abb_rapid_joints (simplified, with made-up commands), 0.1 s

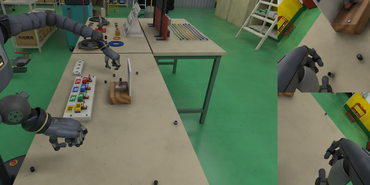R joints 96 107 -99 126 82 -48 6, 399 -419 124, 6 1 -100, 96 26 6, 15, tips 17 26 106, 17 68 108, 7 44 74, -10 40 66, -21 39 59. L joints 87 54 -103 84 103 -35 -19, 624 265 48, 4 -4 -100, -76 65 -6, 14, tips 17 -27 106, 17 -68 108, 6 -43 74, -10 -40 66, -22 -39 59. Torso joints 655. Base. Camera 475 -926 621, 22 82 -52, 97 -24 3
T_ROB_R: MoveAbsJ [95.7,107.3,-99.1,126.5,82.1,-47.6,6.0], v10, fine, tool0;
T_ROB_R: g_MoveTo 14.7;
T_ROB_R: Set_thumb [17.2,25.9,106.2];
T_ROB_R: Set_index [17.5,67.6,107.7];
T_ROB_R: Set_middle [6.6,43.6,73.8];
T_ROB_R: Set_ring [-9.8,40.1,65.9];
T_ROB_R: Set_little [-21.2,38.7,59.2];
T_ROB_L: MoveAbsJ [87.1,54.5,-103.2,83.7,103.0,-35.4,-18.7], v10, fine, tool0;
T_ROB_L: g_MoveTo 13.9;
T_ROB_L: Set_thumb [17.1,-26.6,106.3];
T_ROB_L: Set_index [17.4,-67.5,107.7];
T_ROB_L: Set_middle [6.4,-43.5,73.8];
T_ROB_L: Set_ring [-10.1,-40.3,65.8];
T_ROB_L: Set_little [-21.6,-38.7,59.4];
Set_torso [654.9];
Set_base [0.0,0.0,0.0];

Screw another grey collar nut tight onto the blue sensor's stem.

T_ROB_R: MoveAbsJ [95.7,107.4,-99.1,126.5,82.2,-47.6,5.9], v10, fine, tool0;
T_ROB_R: g_MoveTo 14.3;
T_ROB_R: Set_thumb [17.2,25.2,107.0];
T_ROB_R: Set_index [17.5,67.5,107.6];
T_ROB_R: Set_middle [6.6,43.3,73.4];
T_ROB_R: Set_ring [-9.9,40.2,65.8];
T_ROB_R: Set_little [-21.0,38.7,59.2];
T_ROB_L: MoveAbsJ [84.5,53.1,-101.9,79.8,104.9,-34.7,-22.7], v200, fine, tool0;
T_ROB_L: g_MoveTo 14.1;
T_ROB_L: Set_thumb [17.1,-27.2,106.3];
T_ROB_L: Set_index [17.4,-67.6,107.7];
T_ROB_L: Set_ring [-10.1,-40.3,66.0];
T_ROB_L: Set_little [-21.1,-38.7,59.5];
Set_base [-0.2,0.0,0.0];
